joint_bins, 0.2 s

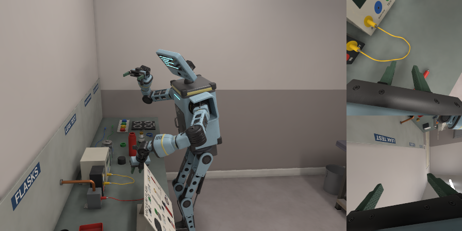R joints 72 42 -13 128 -100 64 10, 423 -146 1396, 58 81 -7, -81 57 -11, 110. L joints 84 70 -95 99 98 -49 -58, 455 357 906, 21 -39 -90, -97 -22 -13, 40. Torso joints 505. Base. Camera 596 1825 1776, -23 -92 -32, -97 23 2

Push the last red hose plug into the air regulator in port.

128 128 128 128 128 128 128 255 121 130 128 127 141 118 97 93 128 128 128 128
